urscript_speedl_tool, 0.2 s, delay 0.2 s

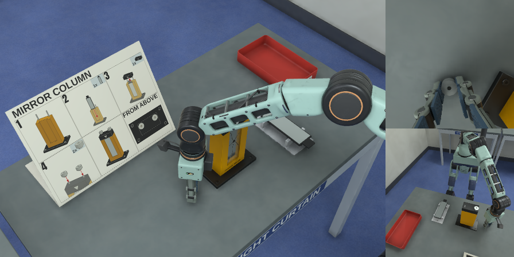R -2 1107 737, 0 100 1, 15 -1 99, 24. Base. Camera 1128, 0 75 66, 100 0 0

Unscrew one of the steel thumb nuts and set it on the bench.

speedl(in_tool([0.000, 0.000, 0.000, 0.00, 0.00, 0.00]), a=5)
rq_move(178)
set_base([0.000, 0.000, 0.00])
